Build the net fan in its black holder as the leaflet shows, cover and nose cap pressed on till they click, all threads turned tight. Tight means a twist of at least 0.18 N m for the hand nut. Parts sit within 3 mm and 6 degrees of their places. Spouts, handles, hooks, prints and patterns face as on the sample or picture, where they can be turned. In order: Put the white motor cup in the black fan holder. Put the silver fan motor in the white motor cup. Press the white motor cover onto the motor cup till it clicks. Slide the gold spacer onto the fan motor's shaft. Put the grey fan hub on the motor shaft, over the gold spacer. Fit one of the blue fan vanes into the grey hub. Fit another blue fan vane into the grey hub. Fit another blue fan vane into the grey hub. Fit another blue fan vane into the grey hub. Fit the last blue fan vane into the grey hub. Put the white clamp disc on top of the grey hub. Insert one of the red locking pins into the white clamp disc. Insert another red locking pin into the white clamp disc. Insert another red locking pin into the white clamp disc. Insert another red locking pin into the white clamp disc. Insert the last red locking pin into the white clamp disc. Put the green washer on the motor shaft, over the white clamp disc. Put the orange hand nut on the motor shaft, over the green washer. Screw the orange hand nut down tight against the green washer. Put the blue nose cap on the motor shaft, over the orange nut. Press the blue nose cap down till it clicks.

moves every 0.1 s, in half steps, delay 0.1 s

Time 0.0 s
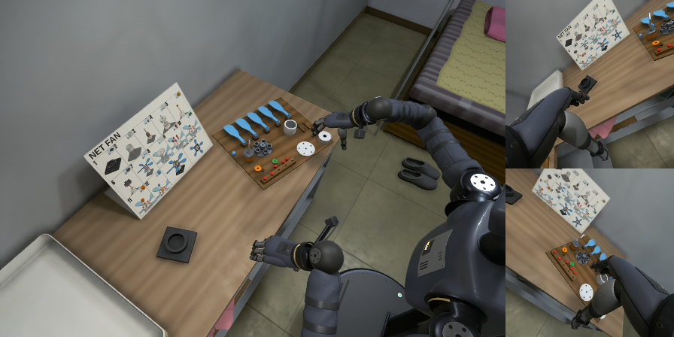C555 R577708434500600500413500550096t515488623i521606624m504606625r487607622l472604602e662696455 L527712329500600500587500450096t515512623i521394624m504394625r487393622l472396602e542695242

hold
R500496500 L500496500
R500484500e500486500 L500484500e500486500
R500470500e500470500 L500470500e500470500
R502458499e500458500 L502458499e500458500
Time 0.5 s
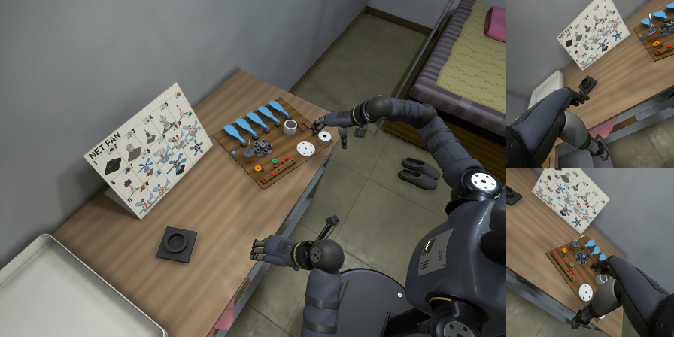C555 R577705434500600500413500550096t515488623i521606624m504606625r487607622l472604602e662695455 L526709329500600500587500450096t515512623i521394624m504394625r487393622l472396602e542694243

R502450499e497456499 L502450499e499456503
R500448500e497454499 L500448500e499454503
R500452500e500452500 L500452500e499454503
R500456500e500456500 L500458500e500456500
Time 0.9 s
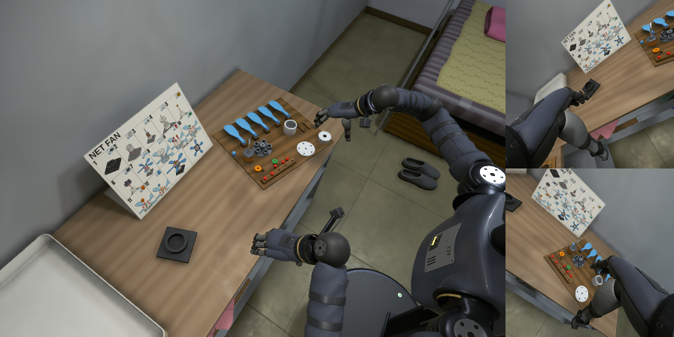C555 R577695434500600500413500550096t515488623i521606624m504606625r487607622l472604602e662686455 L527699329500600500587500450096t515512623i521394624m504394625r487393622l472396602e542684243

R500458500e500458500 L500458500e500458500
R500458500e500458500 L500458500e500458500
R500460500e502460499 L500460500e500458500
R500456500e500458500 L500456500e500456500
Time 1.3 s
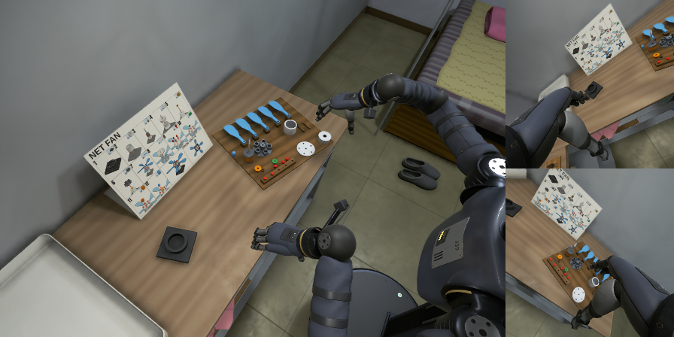C555 R577686434500600500413500550096t515488623i521606624m504606625r487607622l472604602e662677455 L527690329500600500587500450096t515512623i521394624m504394625r487393622l472396602e542675243

R500458500e500456500 L500456500e500456500
R500462500e503460501 L500462500e502460499
R500472500e504464500 L502474499e503464496
R500486500 L502486499
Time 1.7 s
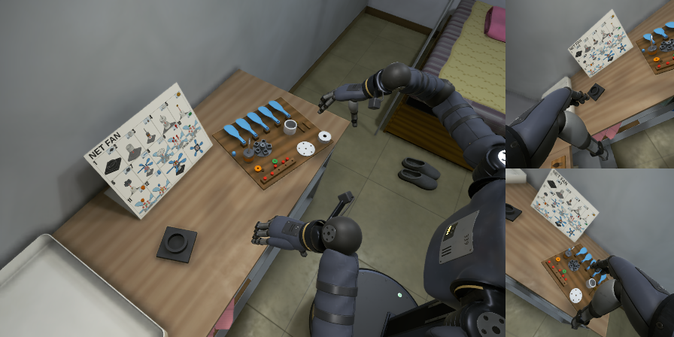C555 R577677434500600500413500550096t515488623i521606624m504606625r487607622l472604602e662668455 L527681329500600500587500450096t515512623i521394624m504394625r487393622l472396602e542666243

L500496500
hold
R500498500
hold
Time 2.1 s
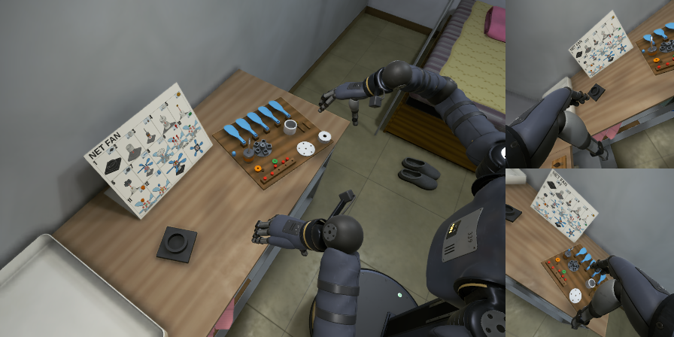C555 R577677434500600500413500550096t515488623i521606624m504606625r487607622l472604602e662665455 L527680329500600500587500450096t515512623i521394624m504394625r488393622l472396602e542663242

hold
B505500504
B515500514
B528501526
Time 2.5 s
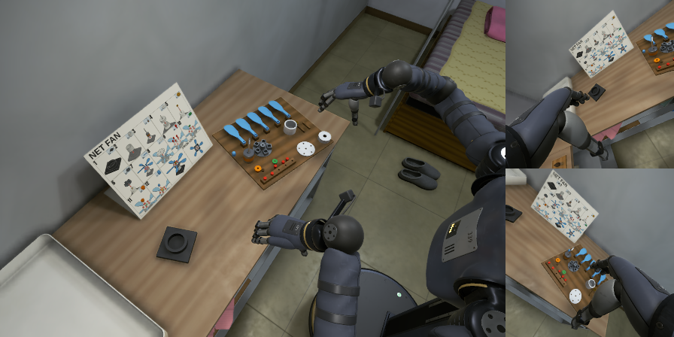C555 R577676434500600500413500550096t515488623i521606624m504606625r487607622l472604602e661665455 L527680329500600500587500451096t515512623i521394624m504394625r488393622l472396602e542663243

R488504502 B541501536
L488506499 B551502544
B558503551
B563503556
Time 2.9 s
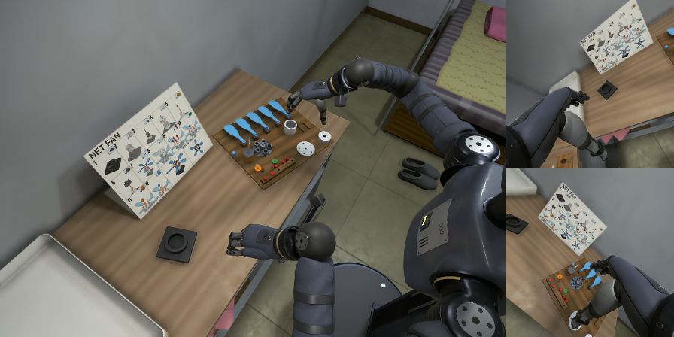C555 R546676432500600500408500539096t515488623i521606624m504606625r487607622l472604602e634665462 L509680322500600500592500461096t515512623i521394624m504394625r487393622l472396602e535663238

R500498496 B565503556
B564503556
L499500498 B560503554
B555503548
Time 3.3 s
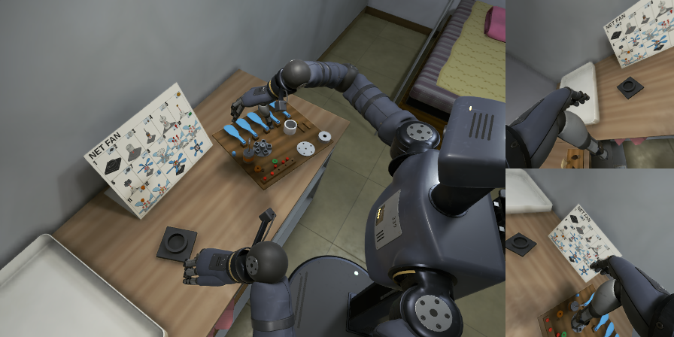C555 R503677422500600500403500523096t515488623i521606624m504606625r487607622l472604602e585665466 L485680308500600500597500477096t515512623i521394624m504394625r488393622l472396602e526663230

B546502541
R506496499 B535502530
L507496501 B523501519
R511496503 B511501508
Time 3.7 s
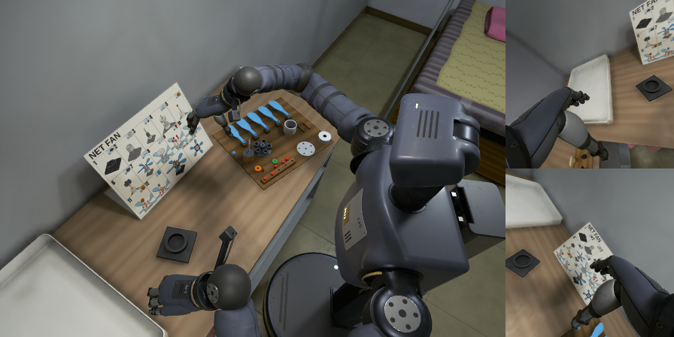C555 R477677412501600500401501512096t515488623i521606624m504606625r487607622l472604602e548665464 L471681296501600500599499488096t515512623i521394624m504394625r487393622l472396602e520663222

L507496505
hold
hold
hold
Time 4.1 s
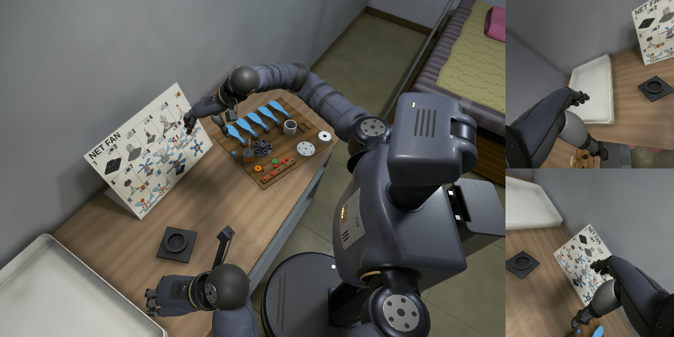C555 R475676412500600500401500511096t515488623i521606624m504606625r487607622l472604602e544665464 L470680296500600500599500489096t515512623i521394624m504394625r488393622l472396602e518663222

hold
hold
hold
hold
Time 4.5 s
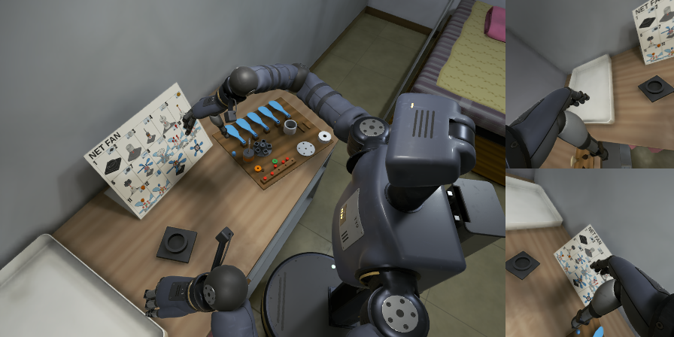C555 R474676411500600500401500511096t515488623i521606624m504606625r487607622l472604602e544665464 L469680295500600500599500489096t515512623i521394624m504394625r487393622l472396602e518663222

hold
hold
B500500500
Ri501500500r500494501l500499500
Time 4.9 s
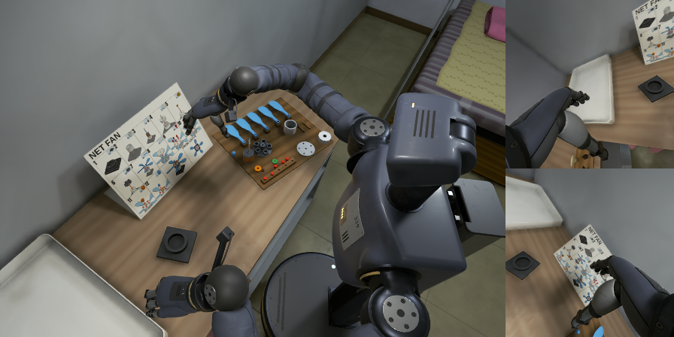C555 R474676411500600500401500511096t515488623i521606624m504606625r487607622l472604602e544665464 L470680295500600500599500489096t515512623i521394624m504394625r487393622l472396602e518663222

Ri502500500m501500500r500467498l502482507
Rm502500500r502439474l505451500
Ri502500500m502500500r502447453l507438474
Rr504472453l505458452
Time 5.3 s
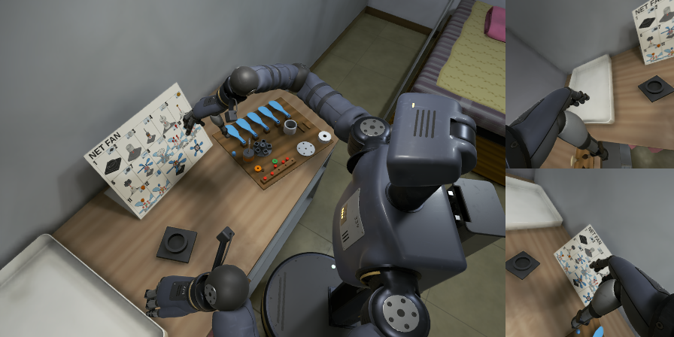C555 R474676411500600500401500511096t515488623i523605624m505606625r487554607l474566607e544665464 L470680296500600500599500489096t515512623i521394624m504394625r487393622l472396602e518663222

Rl503486463
Rr500499492l500502483
Rr500500498l500501496
R509504509r500500498l500501497 L494510501501502502500
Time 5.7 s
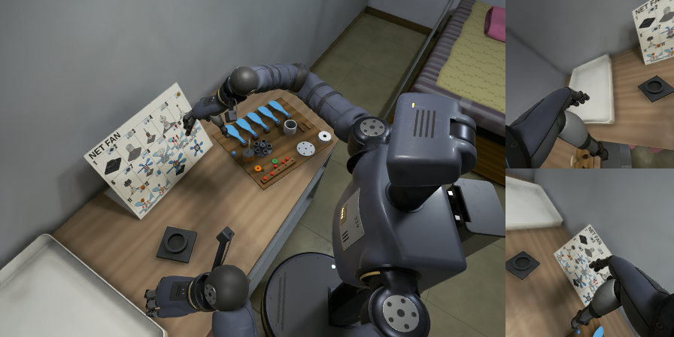C555 R474676411500600500401500511096t515488623i524605624m506606625r490540570l478539562e544665464 L470680296500600500599500489096t515512623i521394624m504394625r487393622l472396602e518663222

R526512527500498500500r500501496l501500498 L477528503505508504500
R544518549500496500500 L463546504506514508500
R559524564500494500500 L455556506512522514500
R566528573500490500500 L453560505516528517500
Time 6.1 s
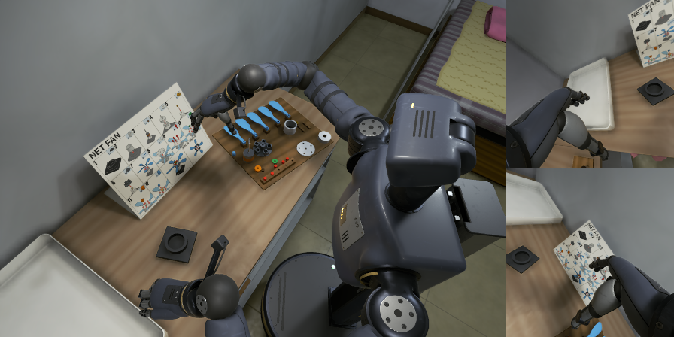C555 R479679417500600500400500510096t515488623i524605624m506606625r490540567l479539560e552666469 L465686296497600503599503484096t515512623i521394624m504394625r488393622l472396602e520667221

R570528576500488500500 L452560503516528517500
R573530577500488500500 L452560503517528516500
R574532578499488498500 L450562504519530515500
R572530579500488500500 L450562504519530515500
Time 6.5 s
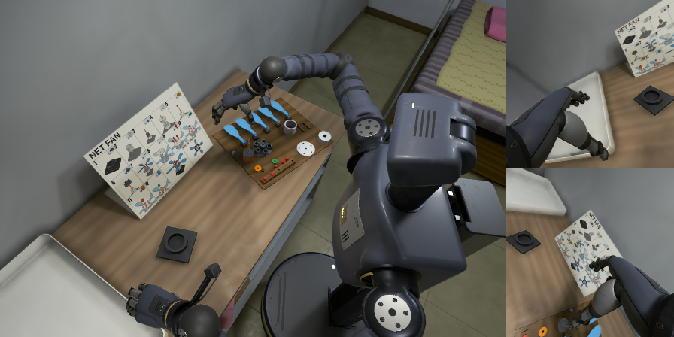C555 R496686435500600500400500501096t515488623i524605624m506606625r490540566l479539560e581662476 L453700298488598517591518463096t515512623i521394624m504394625r488393622l472396602e527674217

R572530579500488500500e636436479 L450562504521530514500
R575532580500488500500 L450562504521528514500
R573530581500488500500 L449562502522528511500
R573532581500488500500 L447562503521528509500
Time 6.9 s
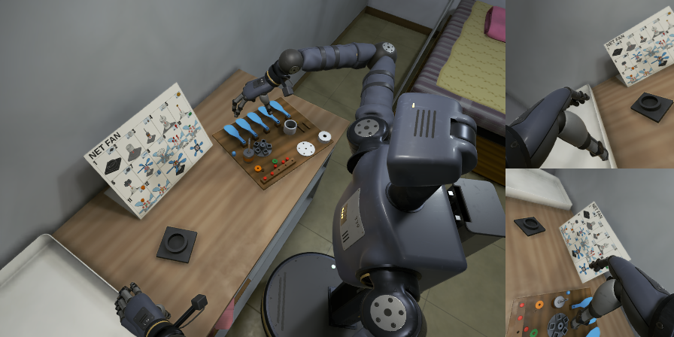C555 R511693452500600500400500492096t515488623i524605624m506606625r490540566l479539560e610649473 L443713300484593534579532448096t515512623i521394624m504394625r488393622l472396602e529680217

R570532580500488500500 L445562502521528509500
R570532580500488500500 L447560503519526510500
R572532579499488498500 L454554504518522508500
R573532581500486500500e539516479 L464544505514518506500
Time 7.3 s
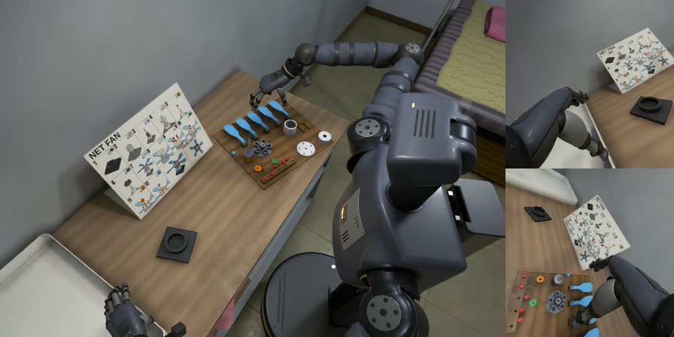C555 R526699469500600500401500483096t515488623i524605624m506606625r490540566l479539560e627643465 L431726301488586550565545439096t515512623i521394624m504394625r488393622l472396602e524692226

R573532581502486499500e536528483 L473534505
R573530577502488499500e525524487 L483520502503504501500
R568530572502488499500 L491508500501502502500
R563526566502490499500
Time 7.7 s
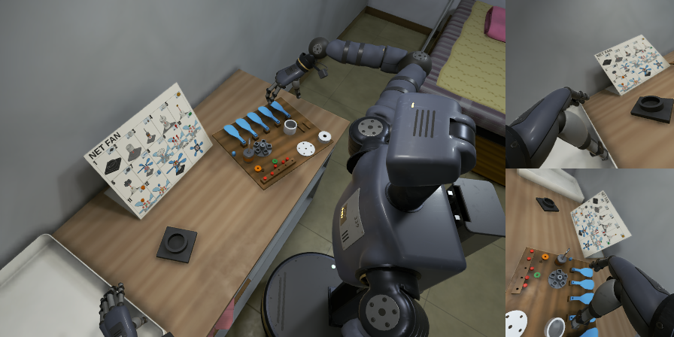C555 R542706485500600500403500474096t515488623i524605624m506606625r490540566l479539560e634648461 L427732302490582556560550438096t515512623i521394624m504394625r487393622l472396602e519700236

R553522556500492500500
R540518545
R529514532501498497500
R518508520501498497500
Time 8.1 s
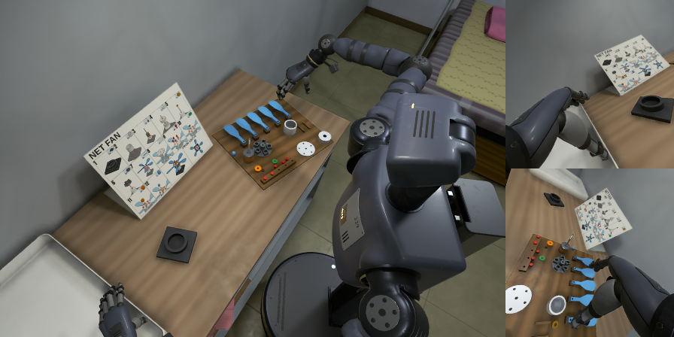C555 R552711497499600500405499470096t515488623i524605624m506606625r490540566l479539560e636651460 L426732302490582556560550438096t515512623i521394624m504394625r488393622l472396602e519700237

R509502509
hold
hold
hold
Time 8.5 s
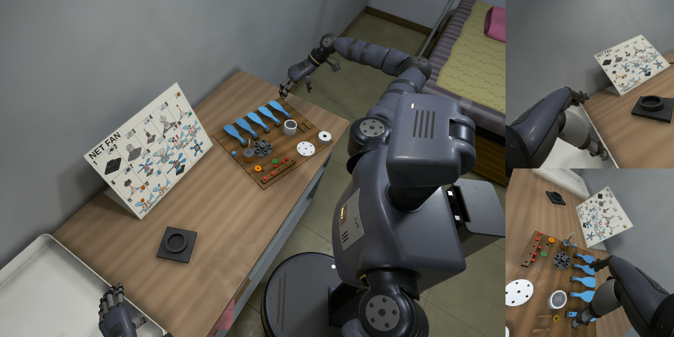C555 R554711499500600500405500469096t515488623i524605624m506606625r490540566l479539560e636652460 L426732302490582556560550438096t515512623i521394624m504394625r487393622l472396602e519700237

R500518500500490500500t500503501i500494501m500497500
R500536500500478500500t500511501i500486501m500488500
R498542501500470500500t500512501m500488500
R500538500500466500500t500508500i500496500m500490500
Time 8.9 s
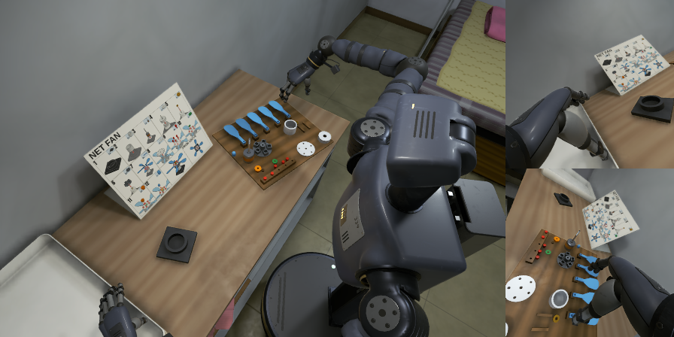C555 R554716498500600500409500460086t515495625i524594626m506598625r490540566l479539560e634653462 L426732302490582556560550438096t515512623i521394624m504394625r487393622l472396602e519700237

R500536500500464500500t500504500i500498500
R502536499500464500500t500504500i500497500m500498500
R502536499500464500500t500511501i499493500m500496500r500500498l500500498
R501536502500462500500t500501500i499500500m500499500r500499500l500500499
